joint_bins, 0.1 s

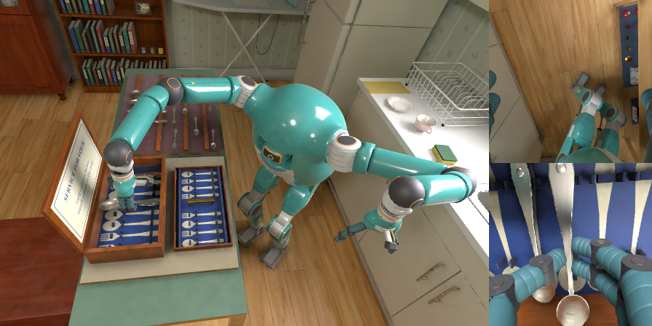R joints 133 47 -107 53 118 -84 -20, 669 -187 79, 2 -2 -100, 65 76 0, 2, tips 0 -12 145, 12 7 146, -12 7 147. L joints 122 126 -67 119 -62 108 -28, 319 440 186, -1 0 -100, 57 -82 -1, 126, tips 0 75 145, 12 -74 147, -12 -74 147. Torso joints 364. Base. Camera 897 403 914, -56 -40 -73, -66 74 10

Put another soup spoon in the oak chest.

126 128 126 130 128 132 129 0 128 128 128 128 128 128 128 128 128 128 128 128 128 128 128 128 255 128 128 128 128 128 128 128 128 128 128 128 128 128
